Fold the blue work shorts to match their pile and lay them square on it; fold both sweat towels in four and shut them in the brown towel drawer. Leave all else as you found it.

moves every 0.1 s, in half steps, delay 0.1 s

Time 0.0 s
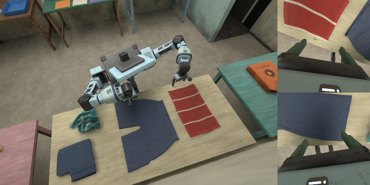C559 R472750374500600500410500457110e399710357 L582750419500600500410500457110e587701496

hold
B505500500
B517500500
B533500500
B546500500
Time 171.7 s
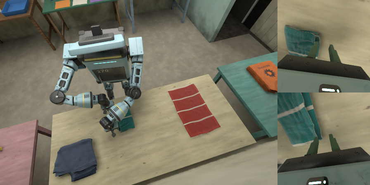C559 R426784372513599496404511474036e348704365 L440784327511599503404512474036e486726382

R498444504499500512500 L496444504497500512500e530496496
R498442504497500510500 L496444504499500510500e526492496
R498450504497500508500 L498452506499500508500
R500458502499500508500 L498456504498500506500
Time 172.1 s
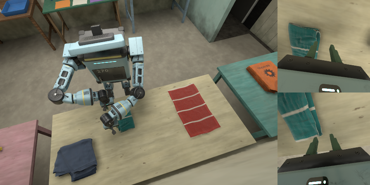C559 R425772373505600494404503474040e351695363 L439772328503600501404503474041e492725381

R500472502 L500470504500500504500
R500482500500500502503 L500482502500500504500
R498490500 L500492500
hold
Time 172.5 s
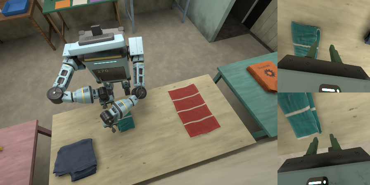C559 R425766374502600494404500474043e352692362 L439766328499600500404500473041e494724381

R500500500
hold
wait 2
R500498496500504500500 L502496500500504500500
R498494492500508500500 L504492502500508500500
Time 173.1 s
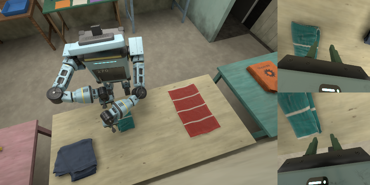C559 R425766373502600494403500475043e352692362 L439766328500600500403500474041e494724381

R495486486500514500500 L510486503500514498500
R493480482500522500500 L514482503500522498500
R491474477500530498500 L518476505500528500500
R488470471500534498500 L520470505500534500500e532478492
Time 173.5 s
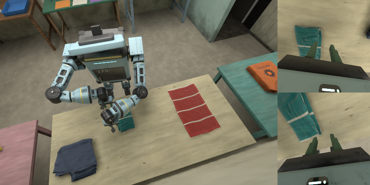C559 R424762370501600493400501490043e349690363 L442762329500600500401500490041e497722380

R488468469500534498500 L522468507500536498500e537466490
R488468471502536498500 L524468506500536498500e539460490
R488468471502536498500 L524468506500536498500e538460492
R488468469500536498500 L522468505500536500500e536458492
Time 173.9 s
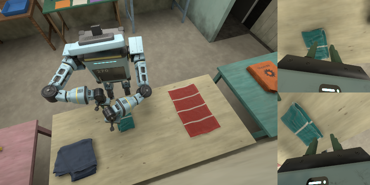C559 R421755363501600494401502517043e345686364 L447755331501600499401501517041e505714378

R488468469500536498500 L522468507500536500500e536458494
R488468471500536498500 L524468506500536498500e532466496
R488468471500536500500 L522468507500536498500e528466496
R486468469500534500500 L522468505500536498500e528462498
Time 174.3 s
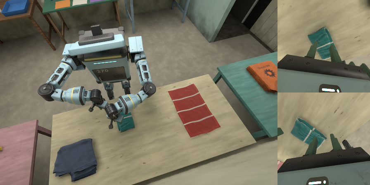C559 R419748357501600494410503543043e343683365 L452748332502600498410502543041e512706377

R488466469500536498500 L524468504500534498500e528466500
R488468471500536498500 L522468507500534500500
R488470471502536498500 L522470507500536500500
R488466469500536498500 L522466505500536498500e524468502
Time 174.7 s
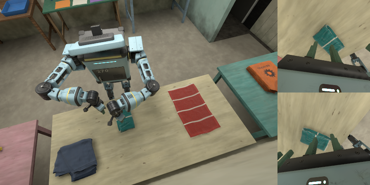C559 R416741350500600494425504566043e341680365 L457741333501600497425503566041e518701378

R488468469500536498500 L522468507500536498500e524458504
R488468471500536498500 L522468507500536498500e524464506
R488468471500536498500 L524468506500536498500
R488470469502536498500 L524470506502536498500
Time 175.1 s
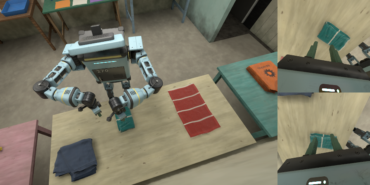C559 R413734343500600494446505584043e340676366 L462734335502600496445505584041e524693379

R488468469502536498500 L522466505500536500500e522470507
R488466471500534498500 L522466505500536500500e525460508
R488468471500534498500 L522468507500536498500e523468509
R488468471500534498500e502478504 L522468507500534498500e519480509
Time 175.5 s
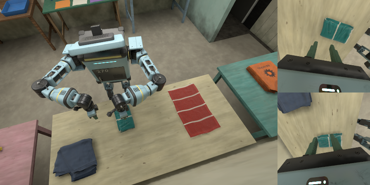C559 R411726337501600495470505595043e339673367 L467726336501600495470505595041e529687381

R488474475500532500500 L518472505500530500500e514486507
R491476479500526500500 L516476503500524500500
R495488486500516500500 L512488503500516498500
R497490490500510500500 L506490502500510498500
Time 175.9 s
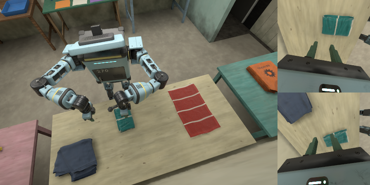C559 R409722332500600495489505599043e340670367 L470722337501600494489506599041e532684382

hold
hold
L500500500500500500500
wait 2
B499501500
B499503500
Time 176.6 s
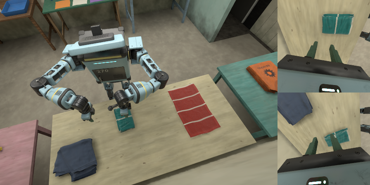C559 R409721332500600495491505599043e340670367 L471721337501600494491506599041e532684382

B498506501
B496508502
B495510502
B494512502
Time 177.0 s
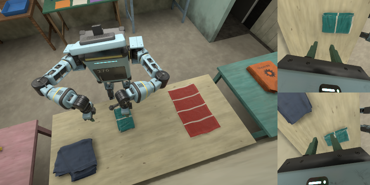C559 R412721333500600495490505599043e344670369 L474721339501600495490506599041e535684385

B494514502
B493516502
B492519503
B490521504
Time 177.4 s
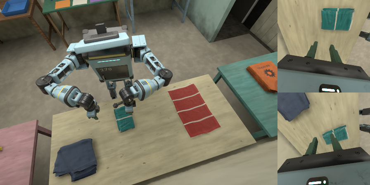C559 R419721336500600495490505599043e351670372 L480721343501600495490506599041e542684389

B490522504
B489524504
B488526504
B487528504
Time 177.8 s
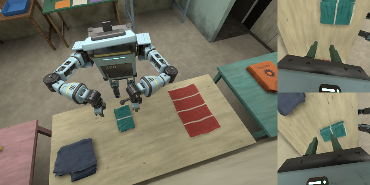C559 R428721341500600495489505599043e359670375 L490721348501600494489506599041e550684394

B487529504
B486531505
B485532506
B485533506
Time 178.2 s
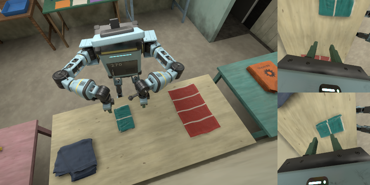C559 R442721348500600495487505599043e372670381 L503721356501600495487506599041e563684403

B484535505
B483536505
B483537506
B483538507
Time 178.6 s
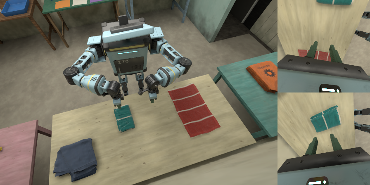C559 R460721358500600495485505599043e392670391 L522721367501600495485506599041e582684416

B483538506
B482539506
B482540506
B481540507
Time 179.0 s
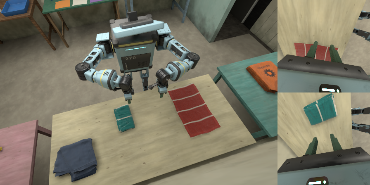C559 R476721366500600495484505599043e405670397 L537721376501600495484506599041e595684425

B481540507
B481540507
B482540506
B482540506
